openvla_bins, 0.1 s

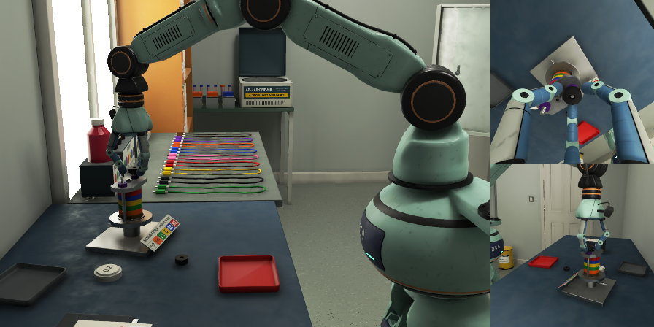R -266 10 1271, -1 96 27, 98 -5 19, 35, tips 0 -26 147, 22 12 146, -22 13 147. Base. Camera 516, 0 -96 -26

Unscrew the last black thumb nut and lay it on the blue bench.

128 128 128 128 128 128 52 128 133 128 125 126 128 131 125 128 128 128 128
